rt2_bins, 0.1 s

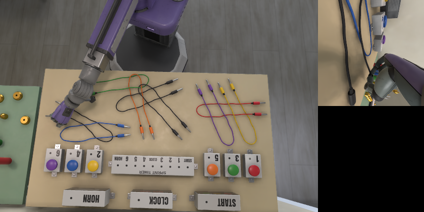R 707 -125 27, 17 -74 -65, 98 22 0, 0, tips 19 36 105, 19 58 103, 7 31 73, -8 28 66, -17 30 57. Base. Camera 718 388 1120, -21 -9 -97, -38 92 0

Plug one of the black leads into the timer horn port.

0 128 128 129 128 128 128 255 128 128 128 128 128 128 128 129 127 128 128 128 128 129 128 128 128 128
